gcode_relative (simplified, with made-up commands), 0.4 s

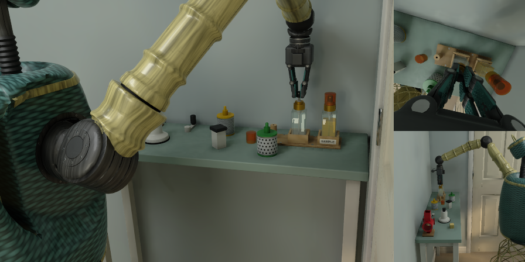R 830 -312 176, 0 0 -100, 26 -97 0, 13. Camera -430 -871 544, 74 58 -34, 60 -80 -7

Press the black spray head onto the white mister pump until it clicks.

G91 G1 X-0.7 Y0.0 Z-2.9 A0.0 B0.0 C0.0 S0.0
